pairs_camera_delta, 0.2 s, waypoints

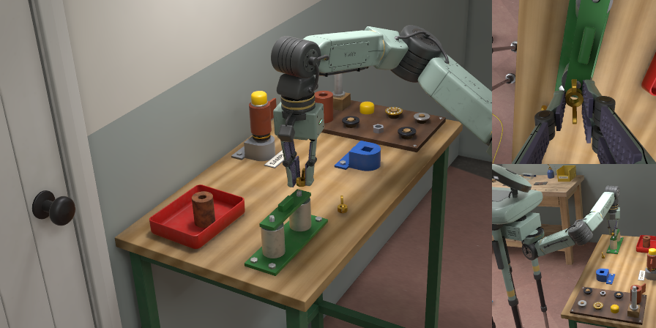R 109 22 1523, 8 88 47, -93 -12 36, 19. Base. Camera 867, -7 -88 -47

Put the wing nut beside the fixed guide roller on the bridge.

position x=-5 y=+8 z=-1 rotation rx=-0.2 ry=-0.2 rz=+0.4 grip=-19 | base forward=+0 left=+0 turn_left=+0.0
